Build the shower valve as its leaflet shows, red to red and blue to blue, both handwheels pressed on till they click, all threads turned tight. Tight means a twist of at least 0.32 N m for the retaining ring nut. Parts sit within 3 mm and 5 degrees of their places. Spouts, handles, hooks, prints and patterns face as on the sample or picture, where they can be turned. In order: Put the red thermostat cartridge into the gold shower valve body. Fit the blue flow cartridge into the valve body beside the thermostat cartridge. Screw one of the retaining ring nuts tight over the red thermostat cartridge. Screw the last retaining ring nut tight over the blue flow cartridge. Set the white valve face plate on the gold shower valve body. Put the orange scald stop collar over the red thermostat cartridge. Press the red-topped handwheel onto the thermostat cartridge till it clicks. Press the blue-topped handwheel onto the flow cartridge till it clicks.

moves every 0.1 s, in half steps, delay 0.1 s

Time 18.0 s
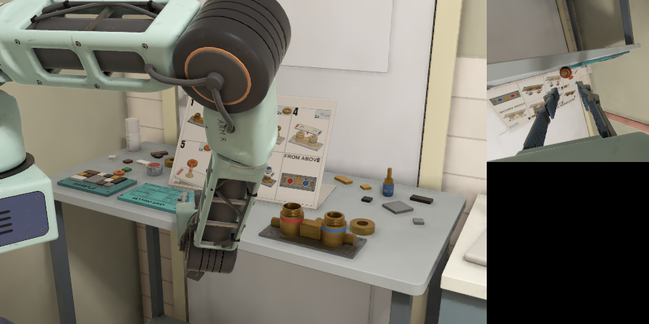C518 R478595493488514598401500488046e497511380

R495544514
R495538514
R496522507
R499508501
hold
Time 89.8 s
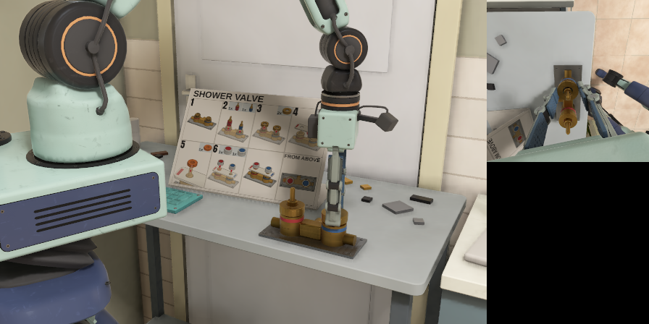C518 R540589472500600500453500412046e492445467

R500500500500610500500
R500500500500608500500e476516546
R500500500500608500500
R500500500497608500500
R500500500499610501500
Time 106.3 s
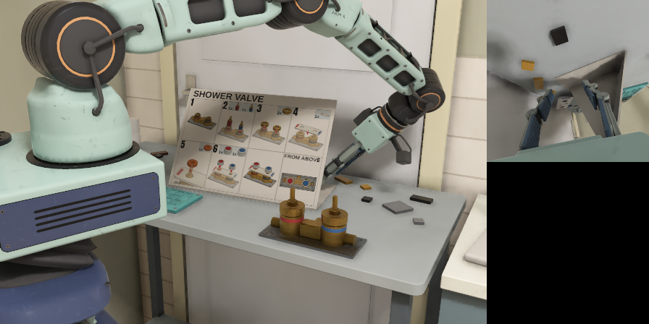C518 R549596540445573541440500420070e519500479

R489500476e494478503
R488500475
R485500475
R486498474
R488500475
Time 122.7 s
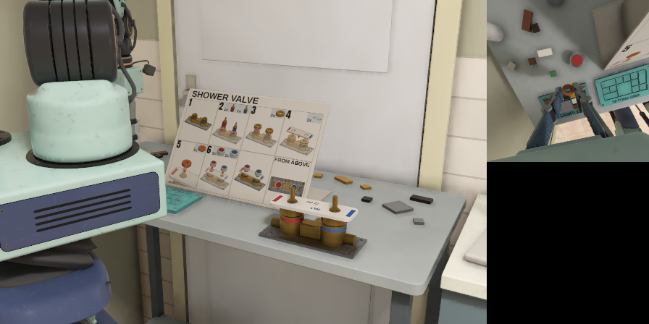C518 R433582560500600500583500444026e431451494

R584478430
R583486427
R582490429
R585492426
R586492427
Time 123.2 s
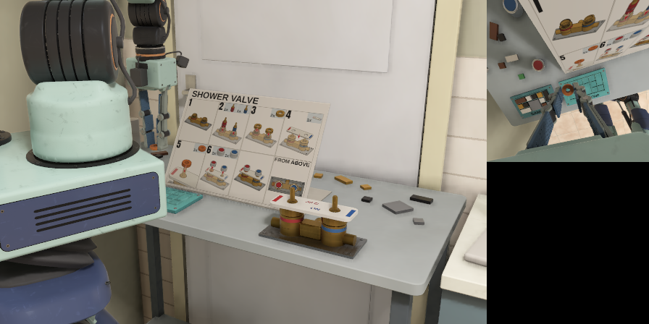C518 R455577541500600500583500444026e444440484

R585492429
R582494429
R583494427e531482466
R583492427
R585492429
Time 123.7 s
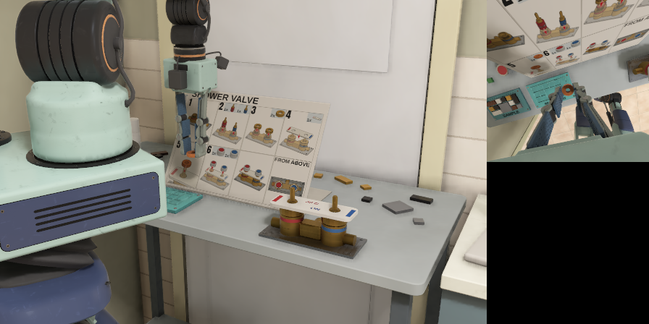C518 R478575521500600500583500444026e454434474

R585492429
R583494427
R583494427
R583494427
R585496429
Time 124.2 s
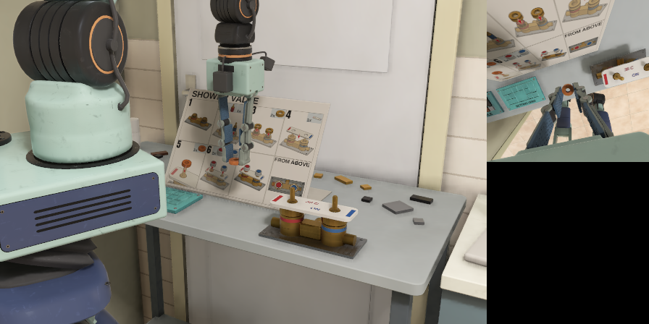C518 R500573501499600500583500444026e465432465

R585500429
R581506430
R563516447
R542526463
R522520482
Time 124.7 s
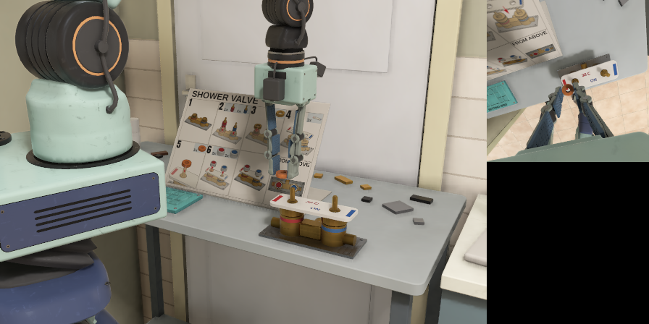C518 R520575484499600500583501444026e476434461

hold
hold
hold
R500504500
R500506500
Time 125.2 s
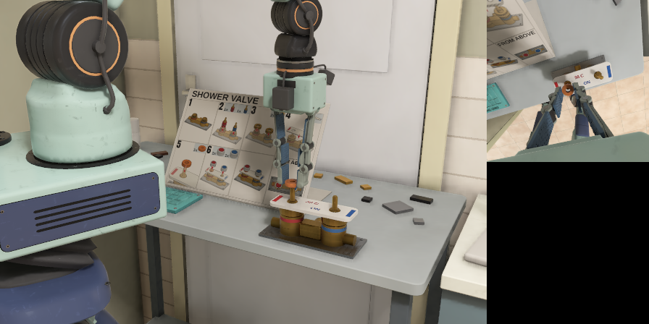C518 R522577483500600499583500444026e477434462

R500508500
R500510500
R500512500
R499512499
R499512499
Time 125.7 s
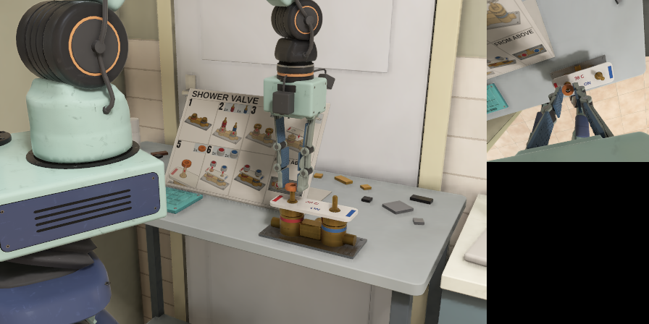C518 R522579483500600500583500444026e478435463

hold
hold
R499520499
R499530499499500501500
R499534499
R497532497
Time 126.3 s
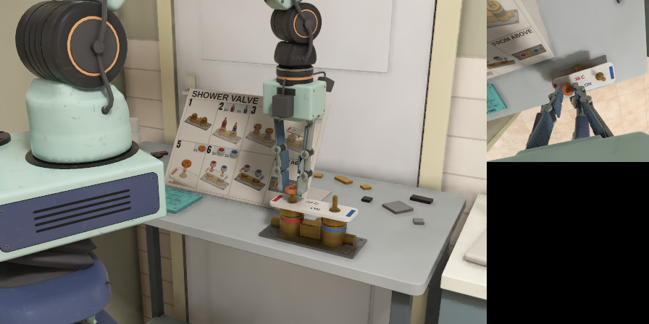C518 R522582483500600500583500444026e480437464

R497530497
R497526497
R497520497
hold
hold
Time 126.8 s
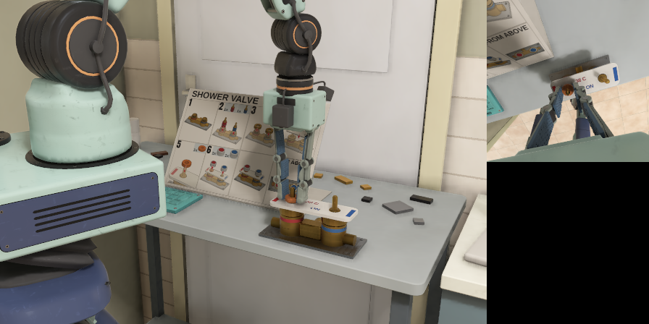C518 R522585483500600500583500444026e482438465

R499510499
R500504500500500500515
R500502500
hold
hold
hold
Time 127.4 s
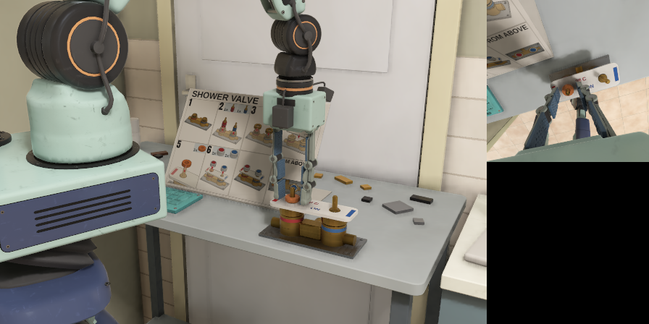C518 R522585483500600500583500444041e482438465

hold
R500474500500500500514
R497444503
R479424511500492500500
R458424521500482500500
R436438537499472501500
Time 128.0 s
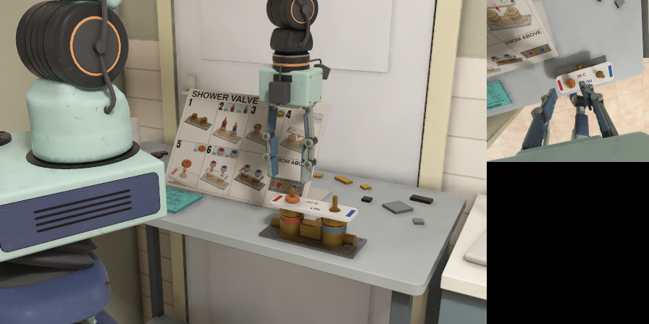C518 R518570486500600500586500450055e471431458

R420460546499466501500
R413478550500460500500
R407488550500458500500
R407496553499458501500
R409500555499460501500
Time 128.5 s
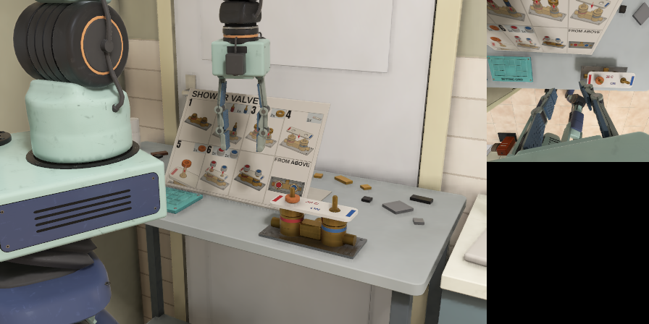C518 R494564499501600499599499484055e459427454

R413500559501460501500e474502517
R416500564501458501500
R422500570500458503500
R425500575500458503500
R430500579501458501500
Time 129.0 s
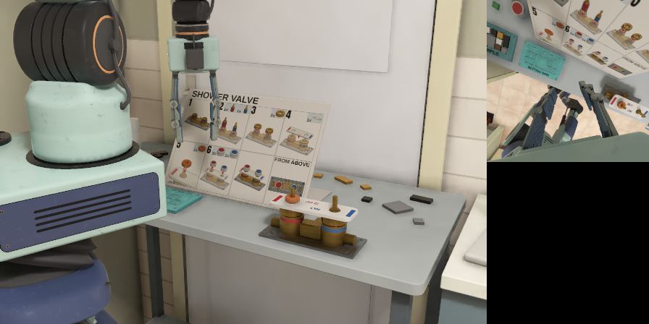C518 R472564517500600499597500522055e454428461

R434500583501456501500
R443500586501458501500
R448502591501460501500
R451504594500460500500
R457506597500458500500
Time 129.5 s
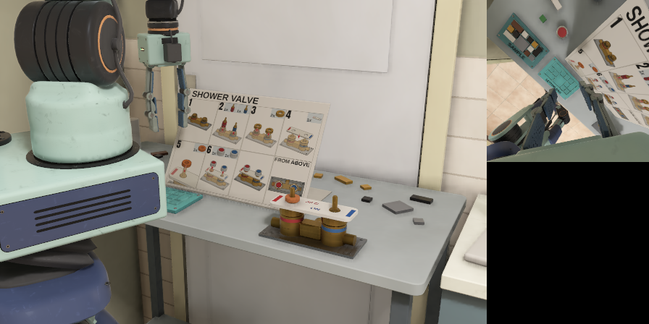C518 R457564541501600499581500558055e452435476

R460514596501460501500
R461526592501462501500
R464546584503466500500
R469564572503470500500
R477582555503476500500e491566563
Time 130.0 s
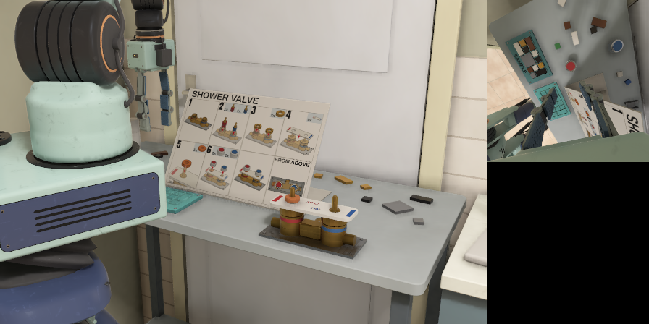C518 R447574564501600498556501583055e452451495

R486592539503484500500e491564554
R494584521e496552540
R498562509501498501500e498536526
R499536501e499518513
R500512500503500500500e501504501
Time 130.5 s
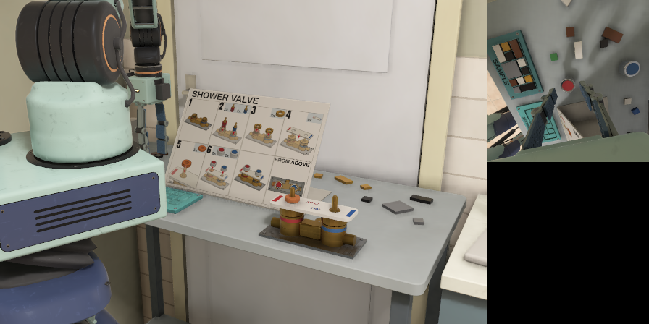C518 R444593570500600498550501587055e451464506

Re500496497
hold
hold
R500516500
R500530500
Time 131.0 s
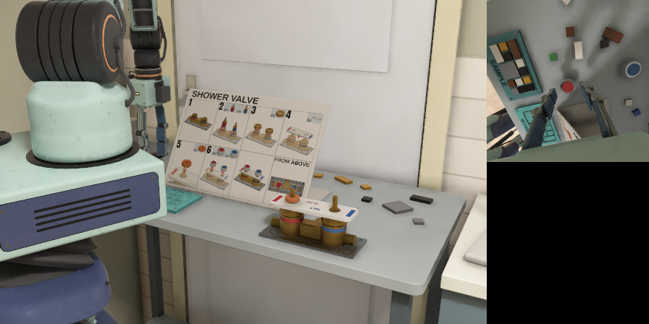C518 R444594570501600500550500587055e451464506

R500536500
R500530500
R500518500
hold
hold
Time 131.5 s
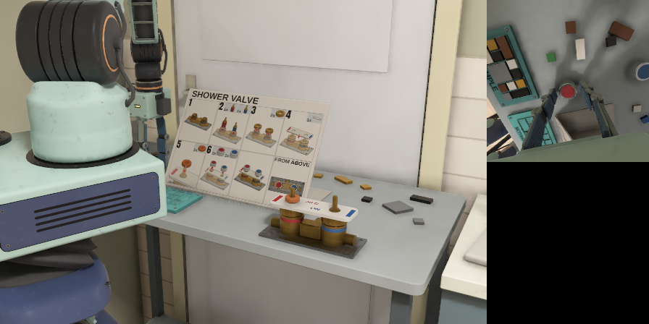C518 R444600570501600500550500587055e451468508

R500500500500500500460
R500500500500500500460
R500500500500500500460
R500500500500500500460
R500500500500500500490
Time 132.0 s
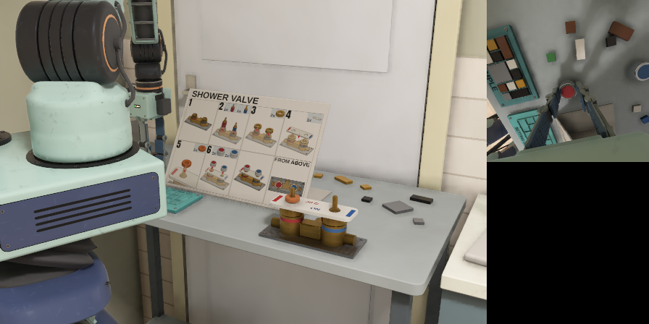C518 R444600570501600500550500587038e451468508

R500500500500500500490
R500500500500500500490
hold
hold
hold
R501470499
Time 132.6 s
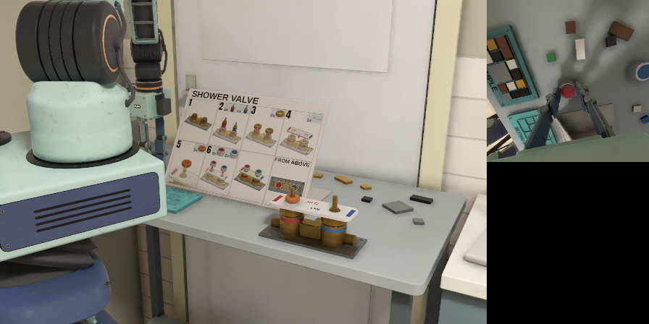C518 R444600570501600500550500587037e451468508

R503438497
R505410491500502500500
R511400483499504501500
R520396469499506501500
R529406454497510500500
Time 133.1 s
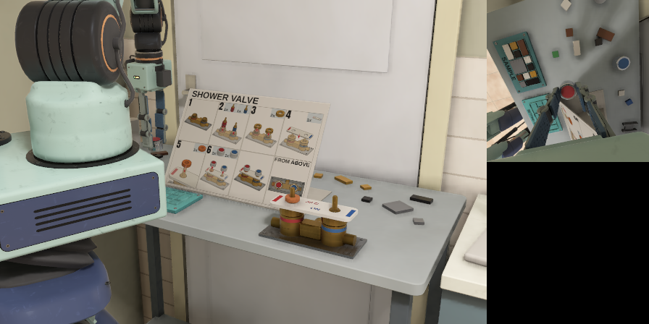C518 R447577566500600500552500585037e453453497

R539424438499514499500
R546444423499516499500
R556466413497518500500
R560482408497520500500
R561494407499520501500
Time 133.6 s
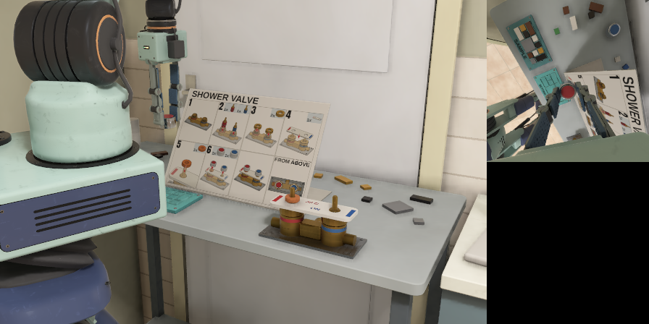C518 R460564545500600500565500576037e456437478

R564498407500520500500
R567500410499520499500
R569500414497522500500
R570500418497520500500
R575500419499520499500
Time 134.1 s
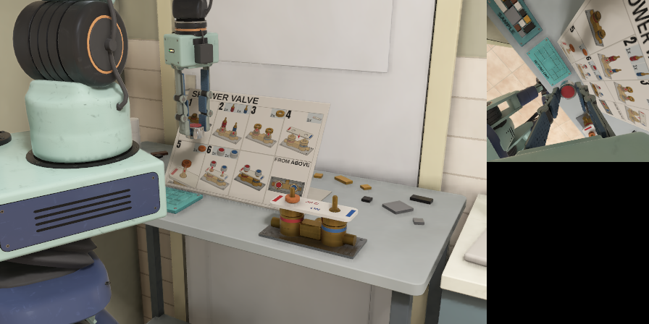C518 R478563521499600500578500562037e460430463

R579500420499520499500
R579500423499520499500
R583500427499520499500
R585500429500520500500e515498481
R588504429499522501500
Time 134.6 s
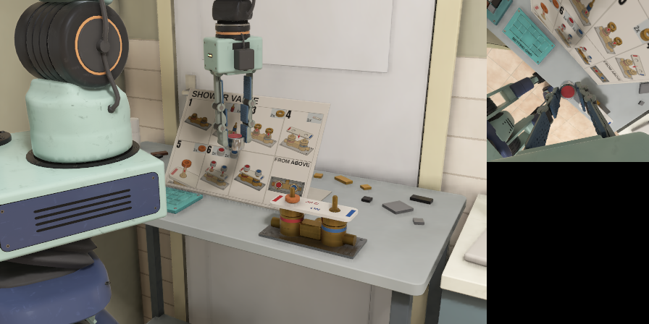C518 R500563500499600500589500546037e464428454

R588510431499522499500
R585522434499520499500
R578534439499518499500
R553546457499512499500
R529550478500506497500
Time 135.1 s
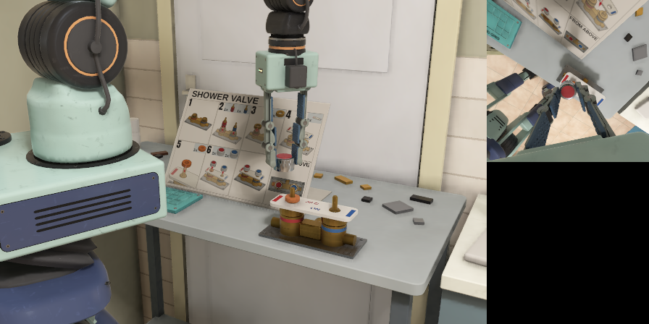C518 R520571484499600500595501530037e476431455

R510532493
R503510500
hold
hold
R500502500
R500506500
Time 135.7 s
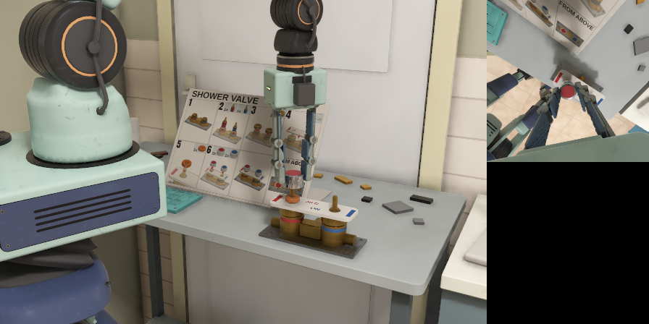C518 R522575483500600500595500530037e479433457

R497512500
R497516500499500501500
R499520499
R499522499
R499522499
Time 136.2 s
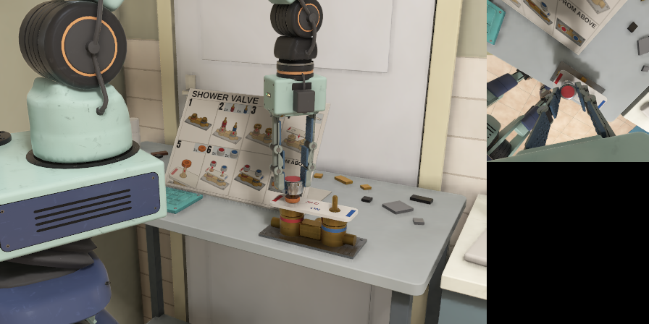C518 R522579483499600499595501530037e482435459

R497520497
R497518497
hold
hold
R499508499
R500500500
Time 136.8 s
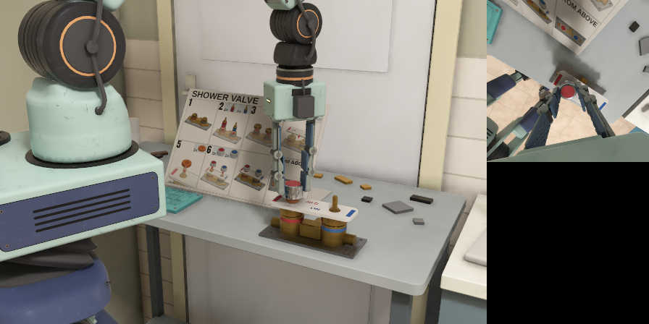C518 R522580483500600500595500530037e482436459

R500498500500502500500
hold
hold
hold
hold
R500498500500500500515
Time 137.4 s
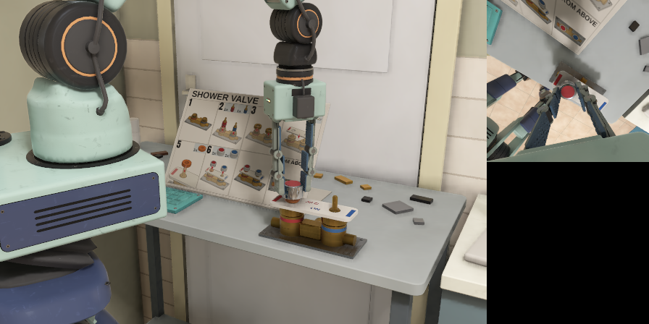C518 R522580483500600500596500529037e482435459

hold
hold
hold
hold
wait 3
R495478506500502500503
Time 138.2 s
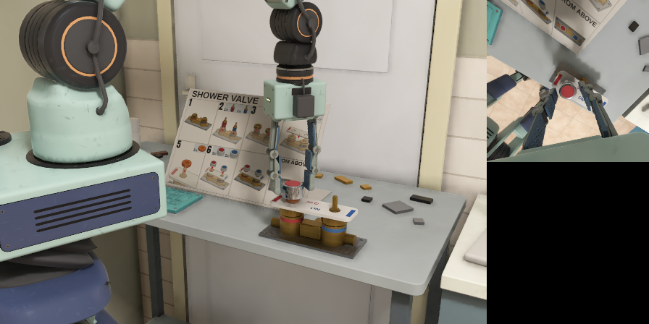C518 R522580483500600500596500529052e482435459

R481458515500504500500
R455462534504512498500
R430482555504520498500
R419496564504522498500
R415502566506522497500
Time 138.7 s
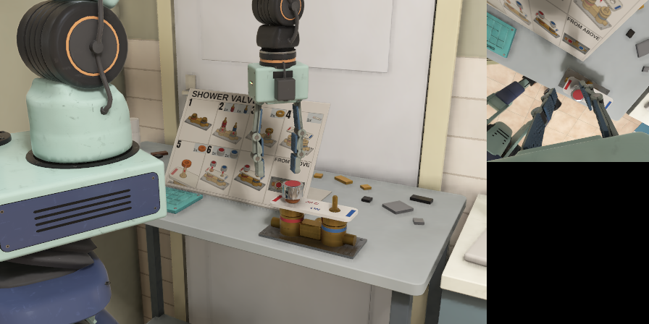C518 R511573492501600502598498519055e470431459

R418504566506522497500
R418506566506524500500
R416508567506524500500
R418508566507522498500e452506532
R416508564508522500500e449508532
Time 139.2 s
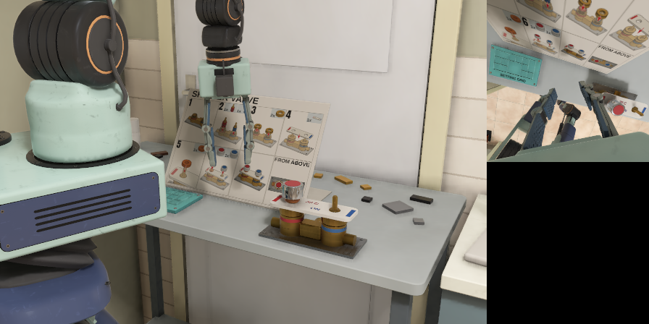C518 R488575510505600505600495497055e457431467

R416508564508522500500
R418508566507522501500
R416508567507524501500
R418510566508524500500
R416508564508522500500
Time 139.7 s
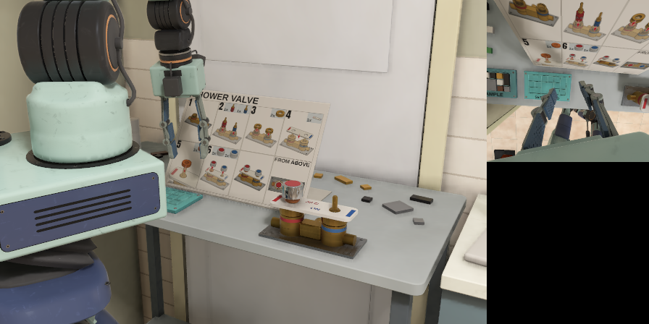C518 R466577528508599510597495475055e442435475

R418508566508522500500
R422508567508522500500
R425510575508522500500
R432512579510522498500
R447514587513522498500
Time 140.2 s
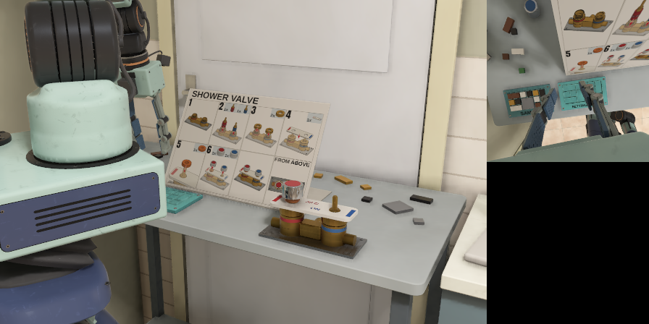C518 R445580547512598516589496455055e424443483

R463516593514522497500
R487518600515520495500
R511518600517514494500
R538518595518510492500
R557518588517508491500
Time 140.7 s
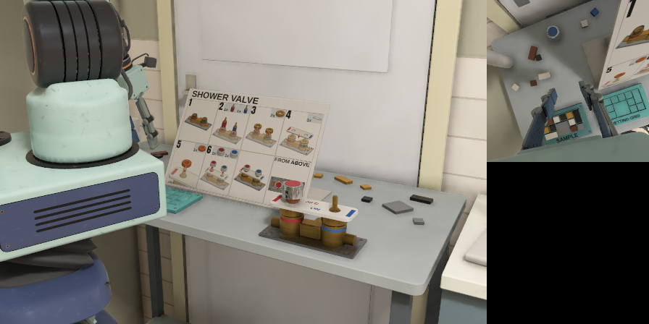C518 R440584573521595525580498440055e413458494

R564518587515506489500
R569518585515506489500
R568518582514504491500
R567520581512504492500
R555518570508502494500
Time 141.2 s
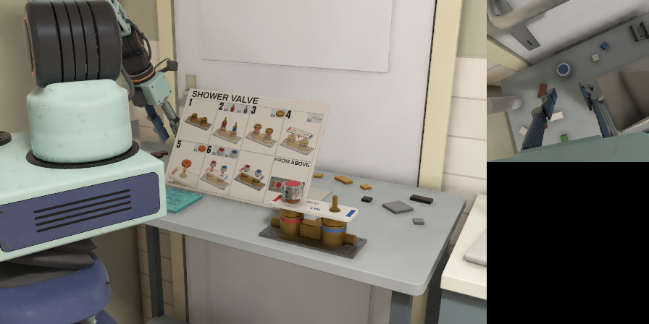C518 R457589596531589535576499435055e417474506

R539512549506500497500
R524506527
hold
R503500500
R501498499501500499500
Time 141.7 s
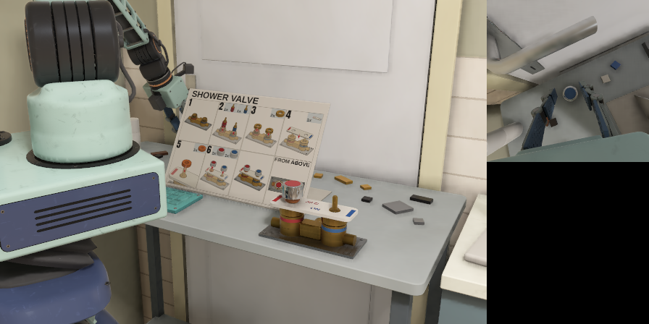C518 R463592605532587537576500435055e420480510

hold
hold
R501516499
R501532499
R500536500
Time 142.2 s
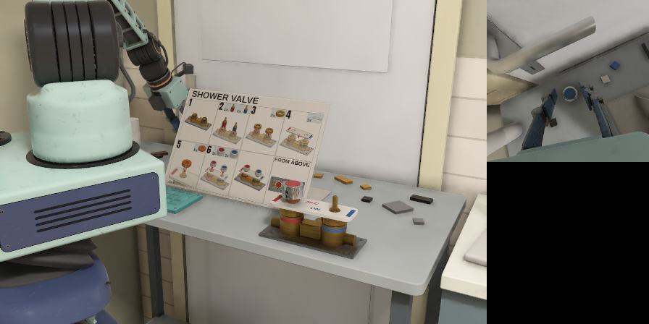C518 R464594605533587538576499435055e420482511

R501528501
R500516500
R500506500
hold
R500500500500500500460
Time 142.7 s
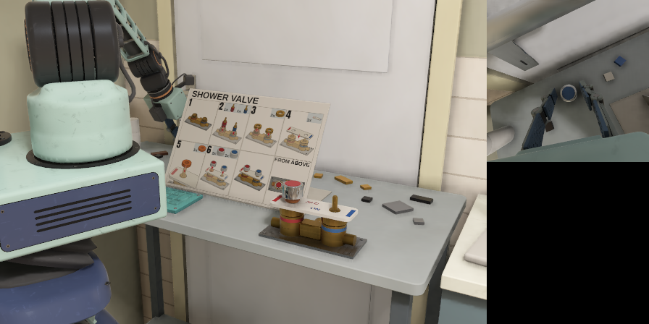C518 R464599605533587538576500435055e420485512

R500500500500500500460
R500500500500500500460
R500500500500500500460
R500500500500500500490
R500500500500500500490
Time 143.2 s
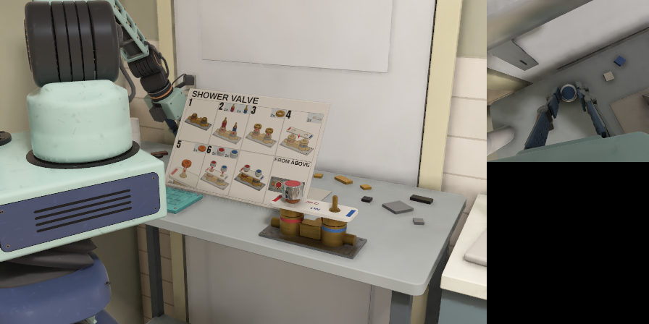C518 R464599605533587538576500435038e420485512

R500500500500500500490
hold
hold
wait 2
R487486482499508501500
R473472461497518506500
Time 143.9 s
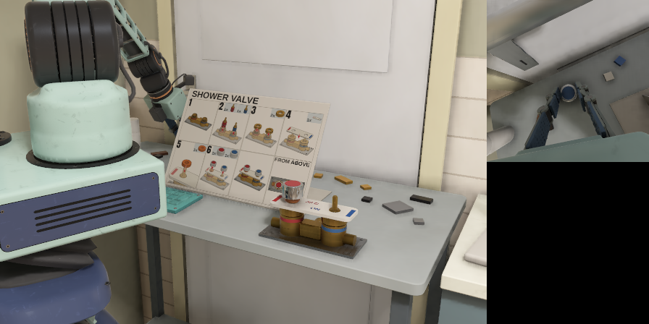C518 R464599604533587537575499434037e418483511

R455464440496534507500e436474466
R445468424493546507500
R436472419495554506500
R436476416493558505500
R437480415494560503500
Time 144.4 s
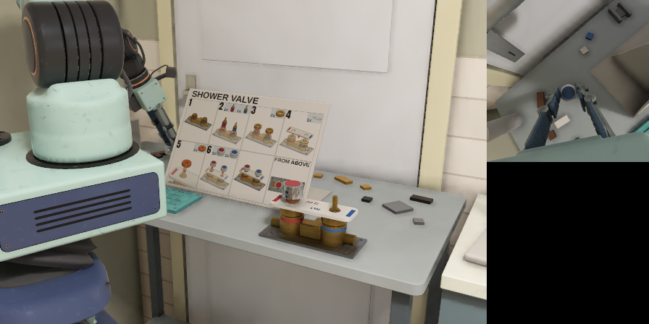C518 R450590586538590521546502411037e400478500

R440482412496562499500
R451482406496562496500
R465480402497560494500
R487478399498556493500
R509476396497550492500
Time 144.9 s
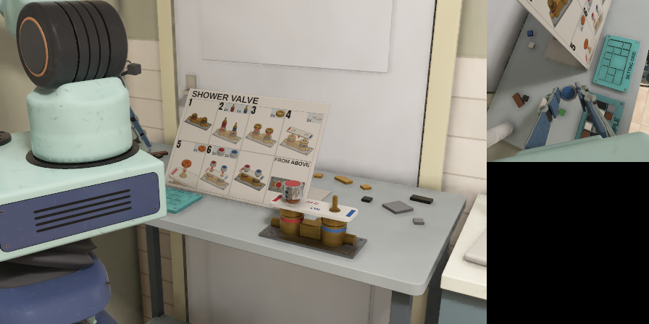C518 R437585562545589496492500400037e386478489

R534478401498542493500e496466475
R553480410500534494500e509460481
R567480418498524496500
R576480426497518497500
R581482433499514499500
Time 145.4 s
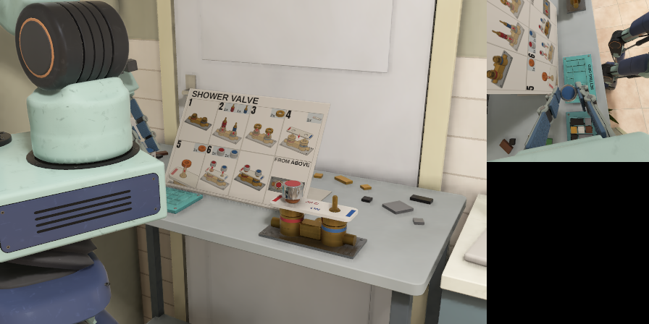C518 R449579537545587482461501408037e388468483

R585484437499512499500
R584484439499510499500
R585482437499510499500
R584482439500510500500
R584482439500510500500
